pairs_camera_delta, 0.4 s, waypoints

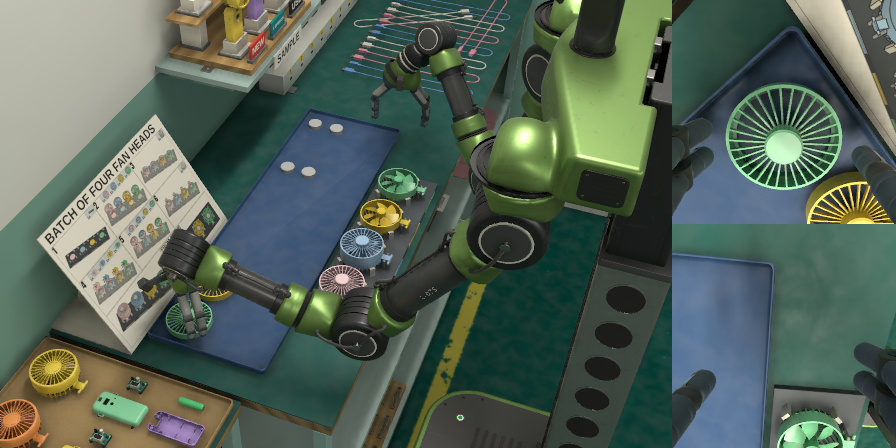R 155 -263 2093, 0 74 68, 98 13 -14, 102, tips 0 -60 145, 12 59 146, -12 59 146. L -299 175 1734, 0 73 68, -40 -62 67, 103, tips 0 60 146, 12 -60 146, -12 -60 146. Base. Camera 1348, 0 -73 -68

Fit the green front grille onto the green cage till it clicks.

R: position x=+0 y=+0 z=+0 grip=+1 thumb thumb_x=+0 thumb_y=+0 thumb_z=+0 index index_x=+0 index_y=+1 index_z=+1 middle middle_x=+0 middle_y=+0 middle_z=+0 | L: position x=+0 y=+13 z=+13 rotation rx=+0.1 ry=-0.1 rz=+0.1 grip=-1 thumb thumb_x=+0 thumb_y=+0 thumb_z=+0 index index_x=+0 index_y=+0 index_z=+0 middle middle_x=+0 middle_y=+0 middle_z=+0 | base forward=+0 left=+0 turn_left=+0.0
